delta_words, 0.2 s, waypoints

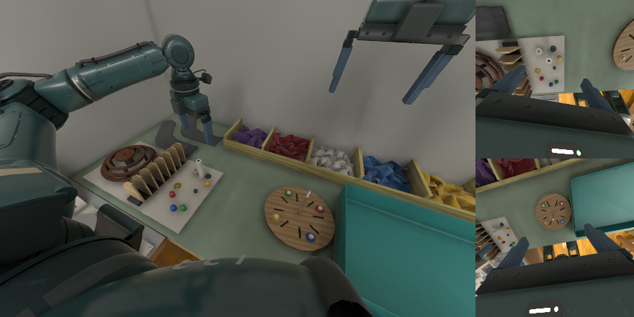R 242 106 298, 0 100 0, 90 0 -44, 110. L -127 275 415, 2 100 0, 73 -2 -68, 110. Base. Head 26 43. Camera 1329, 0 68 73, 100 0 0

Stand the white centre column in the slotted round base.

R right 0 L left 14 down 14 away 4 tipleft 1 B500500500 E500499
